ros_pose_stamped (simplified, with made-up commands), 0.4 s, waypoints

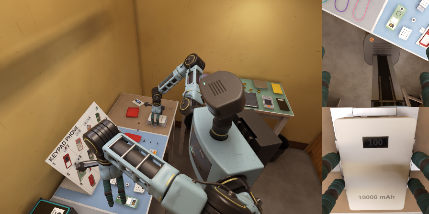R 194 -529 31, 0 -1 -100, -44 -90 0, 81, tips 18 -48 131, 19 49 131, -19 50 131, -19 -47 131. L 440 84 394, 0 0 -100, 0 -100 0, 112, tips 19 66 131, 19 -66 131, -19 -66 131, -19 66 131. Base. Camera 356 395 965, -15 -73 -66, -98 20 0
right_pose: {position: {x: 0.1941, y: -0.5293, z: 0.0311}, orientation: {x: 0.974, y: -0.227, z: 0.002, w: 0.003}}
right_gripper: {position: 0.0812}
right_thumb: {thumb_x: 0.0184, thumb_y: -0.0481, thumb_z: 0.1308}
right_index: {index_x: 0.0186, index_y: 0.0493, index_z: 0.1310}
right_middle: {middle_x: -0.0186, middle_y: 0.0496, middle_z: 0.1311}
right_ring: {ring_x: -0.0186, ring_y: -0.0473, ring_z: 0.1310}
left_pose: {position: {x: 0.4398, y: 0.0845, z: 0.3939}, orientation: {x: 1.000, y: 0.001, z: 0.002, w: 0.000}}
left_gripper: {position: 0.1117}
left_thumb: {thumb_x: 0.0186, thumb_y: 0.0661, thumb_z: 0.1310}
left_index: {index_x: 0.0186, index_y: -0.0661, index_z: 0.1310}
left_middle: {middle_x: -0.0186, middle_y: -0.0661, middle_z: 0.1310}
left_ring: {ring_x: -0.0186, ring_y: 0.0661, ring_z: 0.1310}
base: {forward: 0.0000, left: 0.0000, turn_left: 0.000}

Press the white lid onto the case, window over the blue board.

right_pose: {position: {x: 0.1944, y: -0.5290, z: 0.0584}, orientation: {x: 0.974, y: -0.227, z: 0.002, w: 0.002}}
right_gripper: {position: 0.1117}
right_thumb: {thumb_x: 0.0184, thumb_y: -0.0671, thumb_z: 0.1308}
right_index: {index_x: 0.0186, index_y: 0.0662, index_z: 0.1310}
right_middle: {middle_x: -0.0186, middle_y: 0.0666, middle_z: 0.1311}
right_ring: {ring_x: -0.0186, ring_y: -0.0663, ring_z: 0.1314}
left_pose: {position: {x: 0.4399, y: 0.0846, z: 0.3936}, orientation: {x: 1.000, y: 0.001, z: 0.002, w: 0.001}}
base: {forward: 0.0001, left: 0.0000, turn_left: 0.000}
